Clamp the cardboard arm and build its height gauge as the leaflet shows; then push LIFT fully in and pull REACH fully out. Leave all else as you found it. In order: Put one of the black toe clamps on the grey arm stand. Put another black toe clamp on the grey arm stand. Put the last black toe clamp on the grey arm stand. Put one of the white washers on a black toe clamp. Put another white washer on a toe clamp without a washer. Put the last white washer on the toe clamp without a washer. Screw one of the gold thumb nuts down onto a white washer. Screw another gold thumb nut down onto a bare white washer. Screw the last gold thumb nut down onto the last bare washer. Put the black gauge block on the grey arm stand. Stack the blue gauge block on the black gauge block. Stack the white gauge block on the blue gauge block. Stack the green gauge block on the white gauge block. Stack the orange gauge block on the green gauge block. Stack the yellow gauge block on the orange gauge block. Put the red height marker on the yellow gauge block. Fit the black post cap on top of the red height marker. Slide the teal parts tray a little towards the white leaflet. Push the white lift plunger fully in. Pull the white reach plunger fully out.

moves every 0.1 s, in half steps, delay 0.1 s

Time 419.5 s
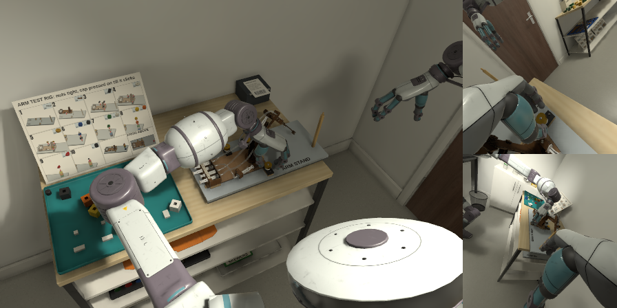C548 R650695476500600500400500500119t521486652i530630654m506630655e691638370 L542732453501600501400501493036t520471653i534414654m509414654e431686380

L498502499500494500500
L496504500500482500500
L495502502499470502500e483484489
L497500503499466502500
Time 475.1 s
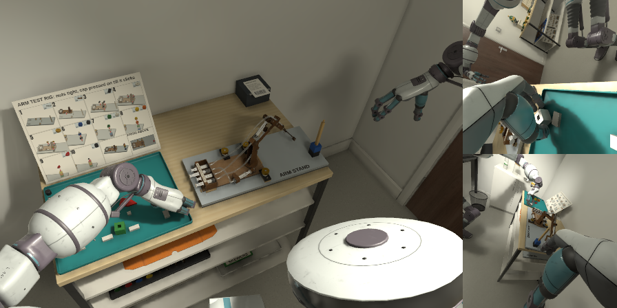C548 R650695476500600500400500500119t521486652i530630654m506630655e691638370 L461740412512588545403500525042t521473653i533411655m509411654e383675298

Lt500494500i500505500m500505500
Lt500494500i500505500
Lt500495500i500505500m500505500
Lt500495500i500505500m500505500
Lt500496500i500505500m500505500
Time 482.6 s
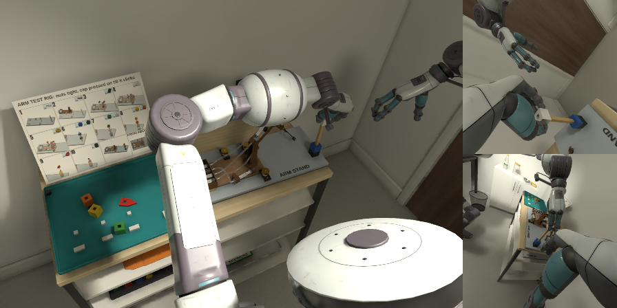C548 R650695475500600500400500500119t521486652i530630654m506630655e691638370 L588695474486589543407502464025t521465653i533419655m509419654e470632391

hold
L500524500
L500548500
L501566503
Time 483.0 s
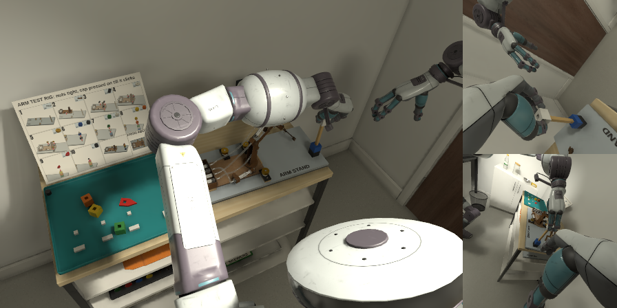C548 R650695475500600500400500500119t521486652i530630654m506630655e691638370 L588696473486589543407503464025t521465653i533419655m509419654e470633391

L502568501e506524511
L503572499
L503568499502500501500
L500564500
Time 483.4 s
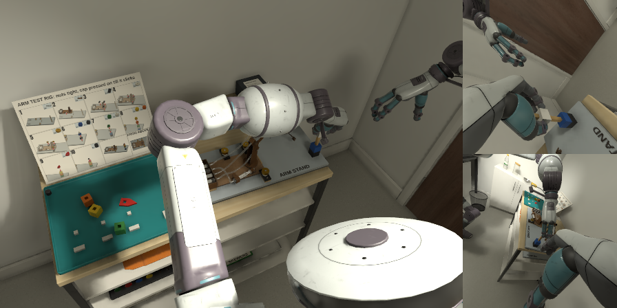C548 R650695476500600500400500500119t521486652i530630654m506630655e691638371 L588711474486589543407502464025t521465653i533419655m509419654e471639394

L502550501500500500500e503524508
L502534501e507512505
L502516501t501490497i500505498m500504498
Lt500496499i500502499m500501499
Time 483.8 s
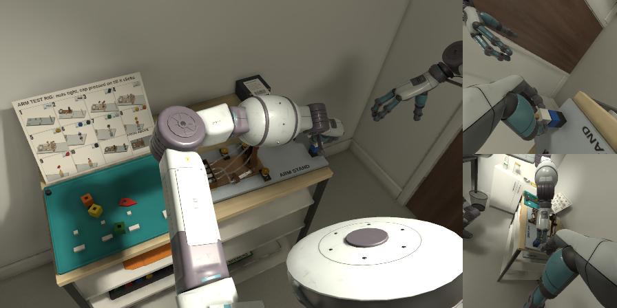C548 R650695476500600500400500500119t521486652i530630654m506630655e691638371 L588722474485589543407502464025t521465653i533420655m509420654e471645396

L500502500t501500500i500499500m500499500
hold
Lt501500500i500498500m500499500
Lt501500500i500498500m500498500
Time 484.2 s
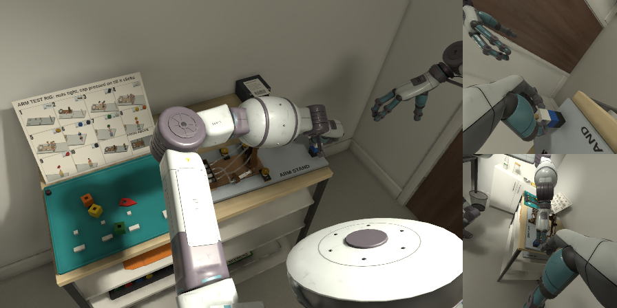C548 R650695475500600500400500500119t521486652i530630654m506630655e691638370 L588723474486589543407502464028t521467653i533419655m509419654e471645396

Lt500502500i500496500m500496500
Lt500505499i500495500m500495500
hold
Lt500503500
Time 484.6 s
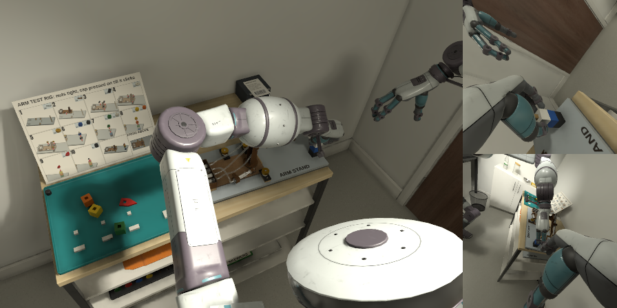C548 R650695476500600500400500500119t521486652i530630654m506630655e691638370 L588723474486589543407502464034t521469653i533415655m509415654e471645396

hold
hold
L500490500t500499500
L500480500
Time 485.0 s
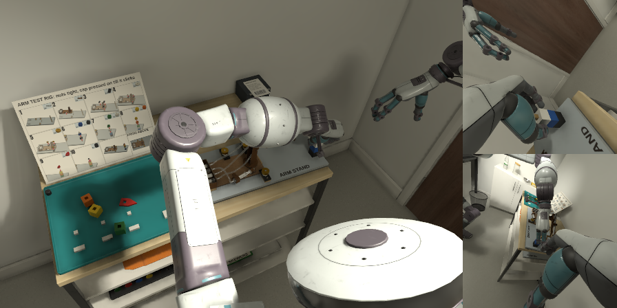C548 R650695476500600500400500500119t521486652i530630654m506630655e691638370 L588723474486589543407502464039t521472653i533413654m509413654e471645396

L502474501
L502474496t500502500i500498500m500498500
L509476473498494499500
L511480446496486498500e503472493
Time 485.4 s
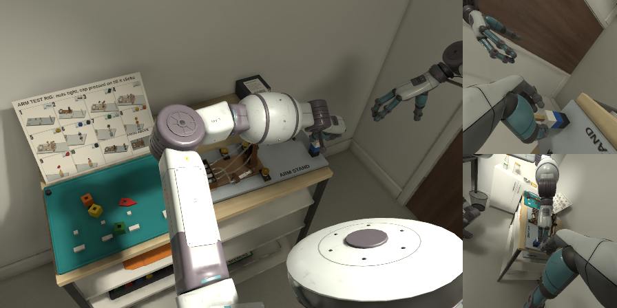C548 R650695476500600500400500500119t521486652i530630654m506630655e691638370 L588717473485589543407502464040t521472653i533412655m509412654e471643395

L502482423494482498500e491462485
L482482413494480498500e473464480
L455486414494478498500e452474476
L437490422493478497500e441478471
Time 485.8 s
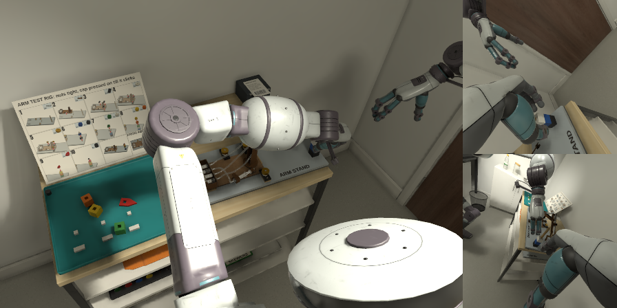C548 R650695475500600500400500500119t521486652i530630654m506630655e691638371 L587713456482591538413503451042t521473653i533411655m509411654e468636392

L422496431491478496500e433486468
L415498439493478497500e428488464
L411502444493476497500e425492461
L407504448493476497500e424498458
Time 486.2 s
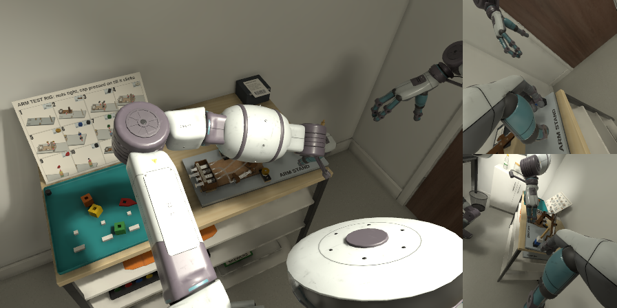C548 R650695476500600500400500500119t521486652i530630654m506630655e691638371 L569713441480593530422503437042t521473653i533411655m509411654e453633385

L404504454493478497500e424500453
L403504458493478497500e424500449
L399506461493476497500e423508446
L399506463493476497500e420512441
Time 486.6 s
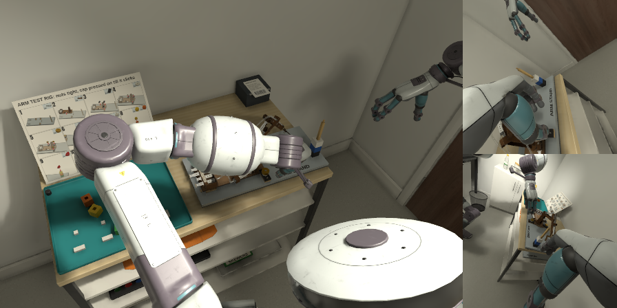C548 R650695476500600500400500500119t521486652i530630654m506630655e691638370 L549714430479595523434503425042t521473653i533411655m509411654e436633375

L400508465493476495500e422516437
L399508467493476495500e422516431
L399508467493478495500e421542430
L396508468495478496500e417558424
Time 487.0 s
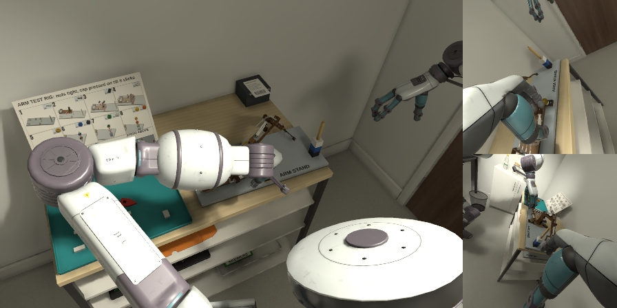C548 R650695476500600500400500500119t521486652i530630654m506630655e691638370 L527715422480597515449503414042t521473653i533411655m509411654e418637360

L394510469495478496500
L396510470495476496500
L397510473495476496500e437532407
L399510473496478494500e445536404
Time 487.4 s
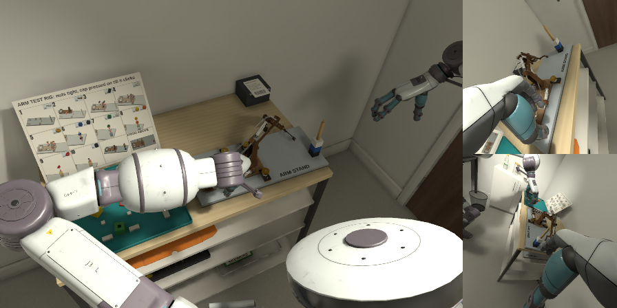C548 R650695476500600500400500500119t521486652i530630654m506630655e691638370 L504717415482598509464502407042t521473653i533411655m509411654e400648342

L397510473496478494500e449540399
L395512472498476495500e456540397
L397512473498476495500
L398510475498478495500e467558397
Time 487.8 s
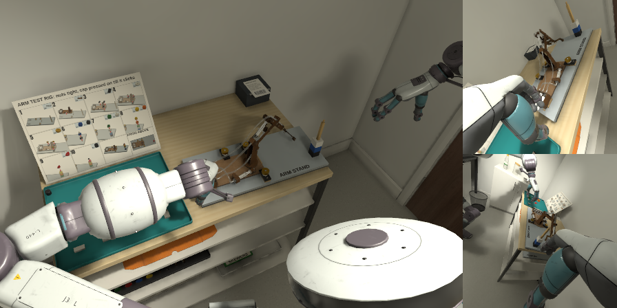C548 R650695476500600500400500500119t521486652i530630654m506630655e691638370 L482719409486599505481502402042t521473653i533411655m509411654e389657319

L396512474498478495500
L396514474498476495500
L397512473498478495500
L397512473500478494500
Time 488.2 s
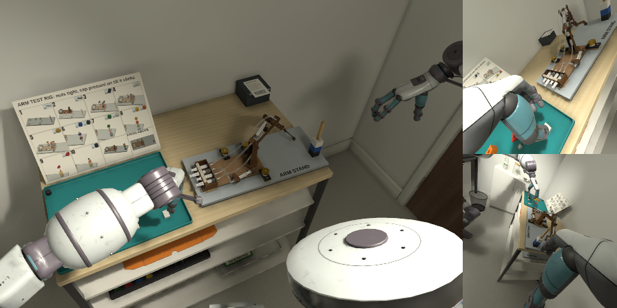C548 R650695476500600500400500500119t521486652i530630654m506630655e691638370 L459722403491600501498501400042t521473653i533411655m509411654e382669296

L400512474500478494500
L405514474500478496500
L412512477500480496500
L424512479500482496500e508526438
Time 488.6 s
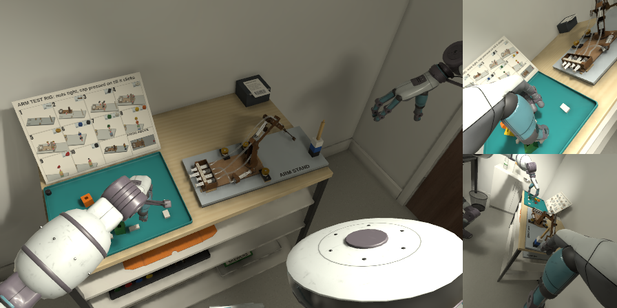C548 R650695475500600500400500500119t521486652i530630654m506630655e691638370 L438725397496600501515501401042t521473653i533411655m509411654e382677275

L437510480501486498500e508528449
L449508483501490498500e507520457
L460508486501490498500
L470506490501492498500
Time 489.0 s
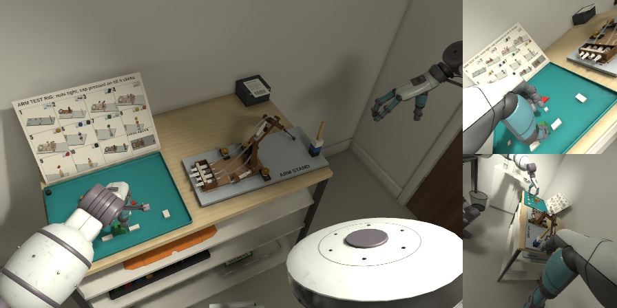C548 R650695475500600500400500500119t521486652i530630654m506630655e691638370 L425727393499600501524501403042t521473653i533411655m509411654e384682263

L478504491500494500500
L485504494500496500500
L491502496
hold
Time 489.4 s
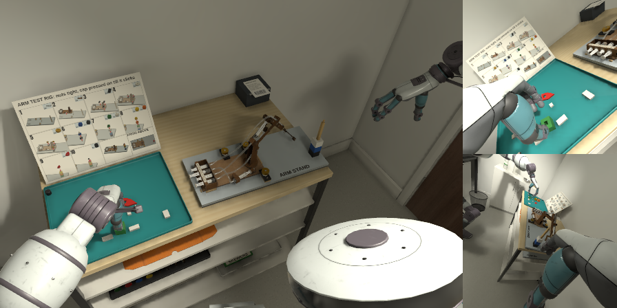C548 R650695476500600500400500500119t521486652i530630654m506630655e691638370 L420728392500600501528501404042t521473653i533411655m509411654e385683259

L498500499
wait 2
L497514501500504500500
L497530501500506500500
L497538501
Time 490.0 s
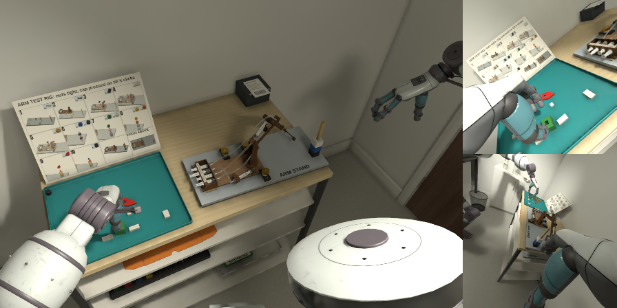C548 R650695476500600500400500500119t521486652i530630654m506630655e691638370 L420729392500600501527501404042t521473653i533411655m509411654e385683258

L498538499
L500532500
L500526500e501506498
L500520500e501508498
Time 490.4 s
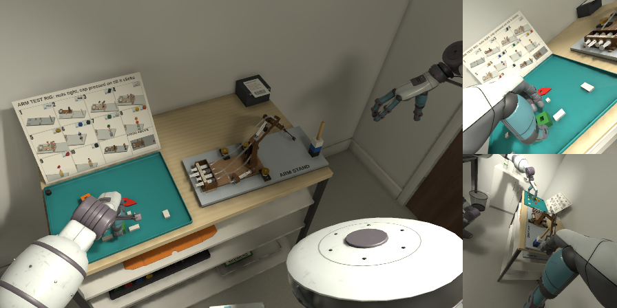C548 R650695476500600500400500500119t521486652i530630654m506630655e691638370 L419737392500600501526501403042t521473653i533411655m509411654e385683257

L500514500
L500508500
hold
hold
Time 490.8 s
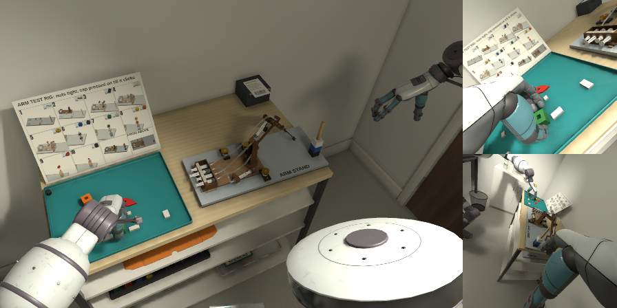C548 R650695476500600500400500500119t521486652i530630654m506630655e691638370 L419740392500600501526501403042t521473653i533411655m509411654e385684257

Lt501498500i500501500m500501500
Lt501495500i500505500m500504500
hold
Lt500496500i500505500m500504500
Lt500497500i500505500m500504500
Lt500497500i500505500m500504500
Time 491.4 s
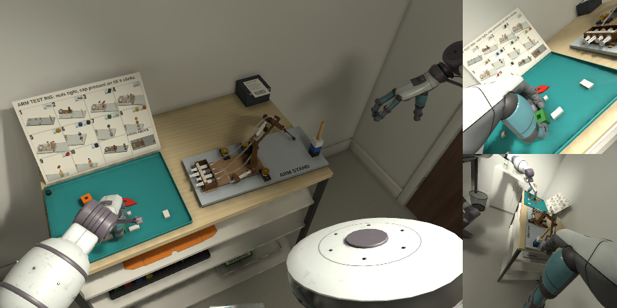C548 R650695476500600500400500500119t521486652i530630654m506630655e691638370 L419740392500600501526501403033t522469653i533416655m509415654e385684257

Lt500497500i500505500m500504500
Lt500501500i501500500m500504500
Lt500499500i500501500m501500500
Lt500494499i500503499m500501499
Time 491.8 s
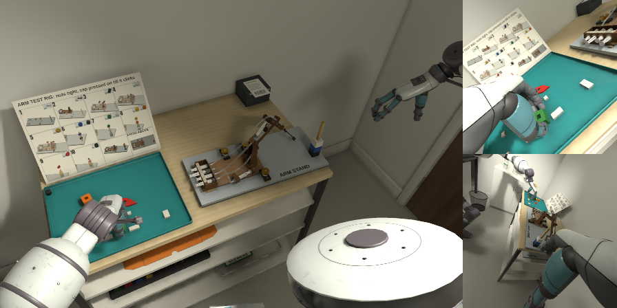C548 R650695476500600500400500500119t521486652i530630654m506630655e691638370 L419740392500600501526501403028t522468653i534420655m509419654e385684257

Lt501488497i499506498m500503498
Lt501485496i499507498m499505498
Lt501487497
Lt501487497i499508498m500506498
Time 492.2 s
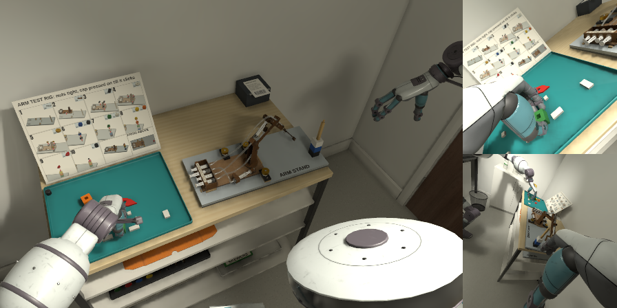C548 R650695476500600500400500500119t521486652i530630654m506630655e691638370 L419740392500600501526501403025t522465653i534420654m509419654e385684257

hold
L500494500
L500488500i499507498
L500484500
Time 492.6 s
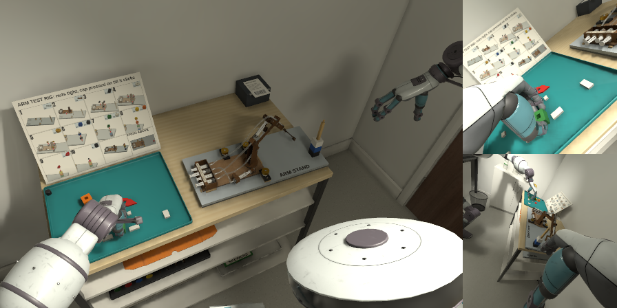C548 R650695476500600500400500500119t521486652i530630654m506630655e691638370 L419740392500600501526501403025t521465653i534421654m509419654e385684257

L500482500
L500472500
L500462500
L500458500
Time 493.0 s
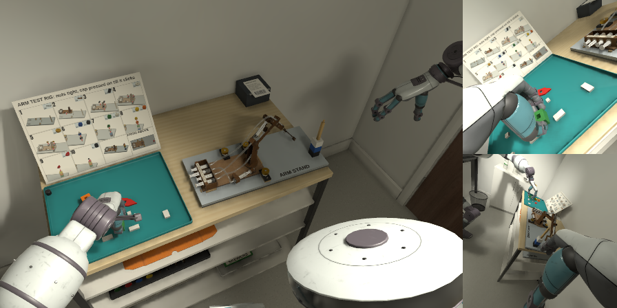C548 R650695476500600500400500500119t521486652i530630654m506630655e691638370 L419735392500600501526501403025t521465653i534420654m509419654e385684257

L500462500
L499478502
hold
L500500500
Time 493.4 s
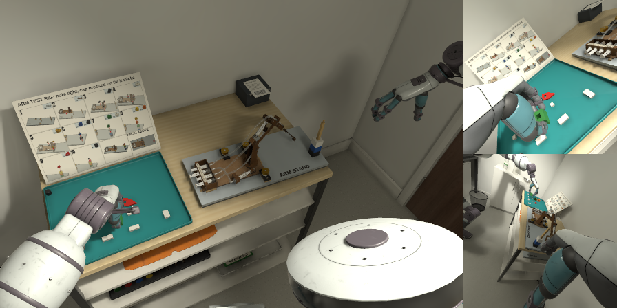C548 R650695476500600500400500500119t521486652i530630654m506630655e691638370 L419728392500600501526501403025t521465653i534420654m509419654e385683258

hold
hold
hold
L523494512500506500500
L550486525500512500500
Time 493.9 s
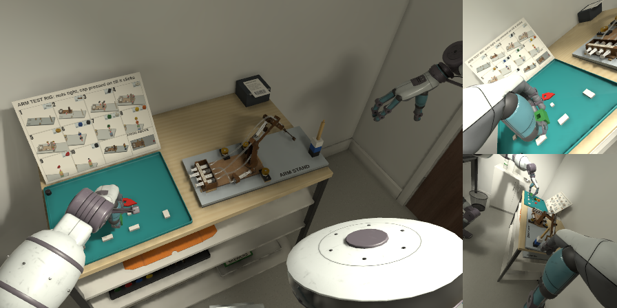C548 R650695476500600500400500500119t521486652i530630654m506630655e691638370 L419728392500600501526501403025t521465653i534420654m509419654e385683258

L571480538500518500500
L584476543500522500500
L592474544500522500500
L592474544498522499500
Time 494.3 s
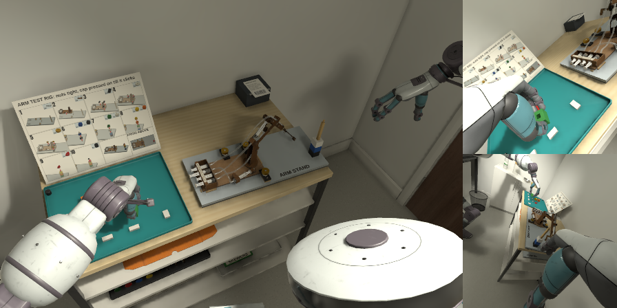C548 R650695476500600500400500500119t521486652i530630654m506630655e691638370 L433723399500600501513501401025t521465653i534420654m509419654e382678270

L591472546501522498500t503487497
Re500500500 L589474546501522498500e502462590
L590474544500522500500e508456592
L591472546501522498500e512458591
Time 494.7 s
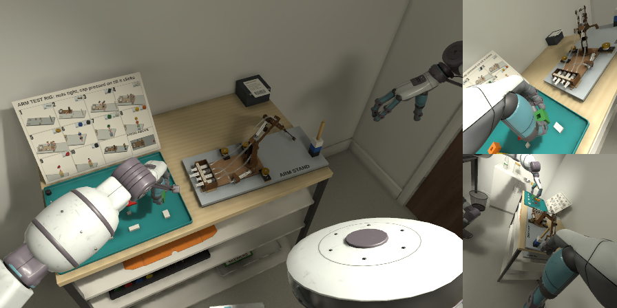C548 R650695476500600500400500500119t521486652i530630654m506630655e691638370 L454718409500600501497501400025t522466653i534420654m509420654e382670291

L591476546501522498500e516462591
L589476546501520498500e523460592
L590474544501520498500e529460592
L590474544501522498500e532462589
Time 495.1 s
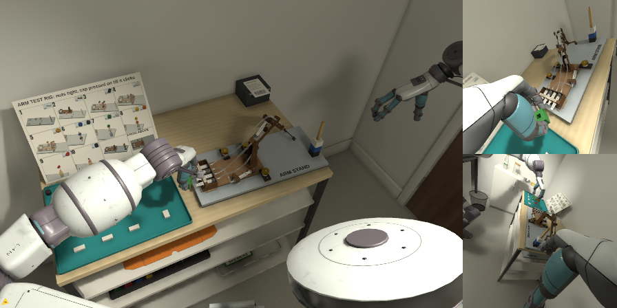C548 R650695476500600500400500500119t521486652i530630654m506630655e691638370 L474712419500600501481500402025t522466653i534420654m509420654e386661311

L592476544503522499500e537468589
L591474546503522499500e540466586
L589476546501522498500e547470586
L591476546501522498500e548472583
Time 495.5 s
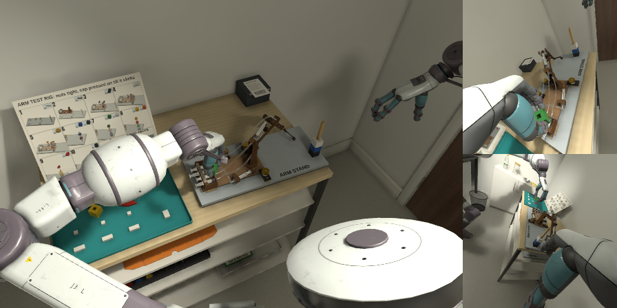C548 R650695476500600500400500500119t521486652i530630654m506630655e691638370 L494707429500600501465501406025t523466653i534420654m509420654e394653331

L590478544501522498500e552476580
L592476544501522498500e553478576
L592476544501522498500e559480576
L590478544501520498500e563482573
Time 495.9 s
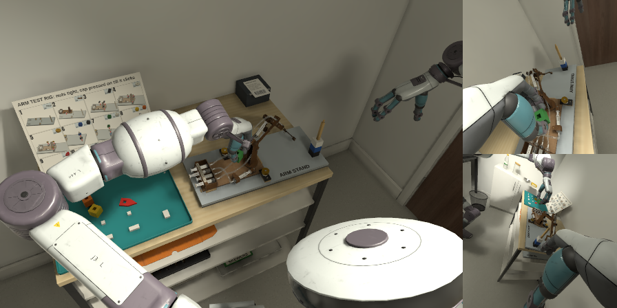C548 R650695476500600500400500500119t521486652i530630654m506630655e691638370 L514701438501600500449501414025t523466653i534420654m509420654e406647350

L591476546503520499500e564484570
L591478546503522499500e569490569
L591480546500522500500t501487497e571496568
L590480544501522498500e575498565
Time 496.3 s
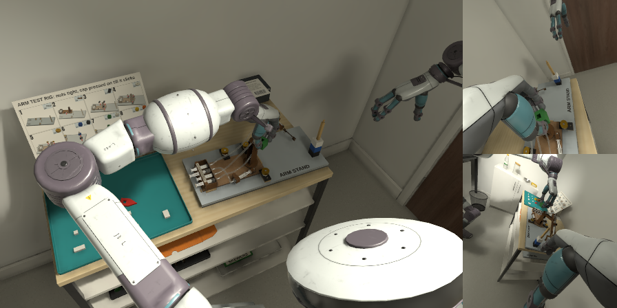C548 R650695476500600500400500500119t521486652i530630654m506630655e691638370 L534696448501600501436501423025t523466653i534420654m509420654e420643366

L592480544503522499500e578500563
L591480546503522499500e580502559
L591482546501520498500e583504556
L592482544501520498500e586508553
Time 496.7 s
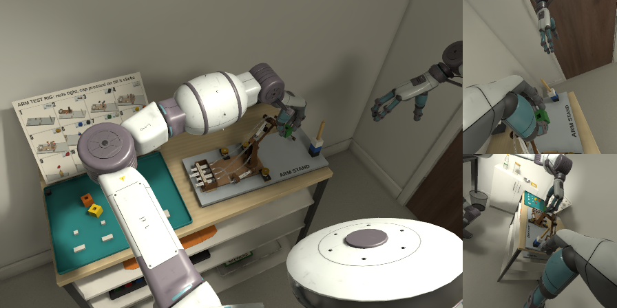C548 R650695476500600500400500500119t521486652i530630654m506630655e691638370 L554692458501600500424501435025t522466653i534420654m509420654e438643380

L588486543502520501500e588514549
L586488544503520499500e591514546
L575492538503518499500e579510535
L563496530501514498500
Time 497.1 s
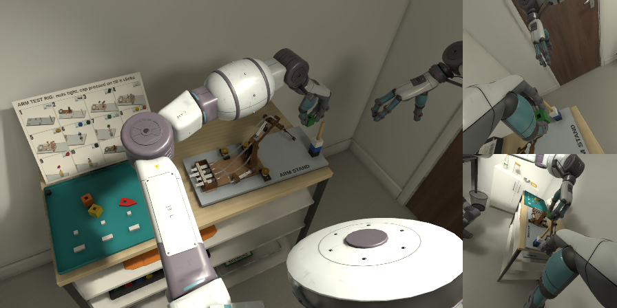C548 R650695476500600500400500500119t521486652i530630654m506630655e691638370 L574688468501600500415501448025t522466653i534420654m509420654e458645391

L545500521501510498500
L531504515502508501500
L520504510
L514506508503504499500
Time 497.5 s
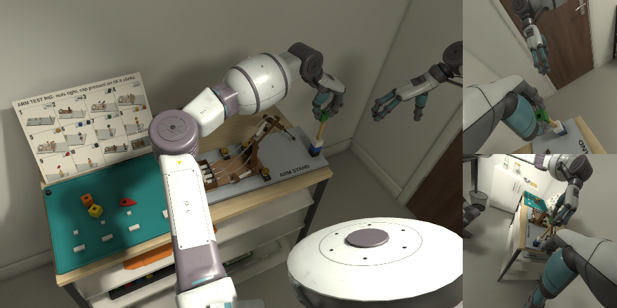C548 R650695476500600500400500500119t521486652i530630654m506630655e691638370 L585688473501600500410501456025t522466653i534420654m509420654e470648396

L508506506
L507506503
L506502502
L504502502500502500500
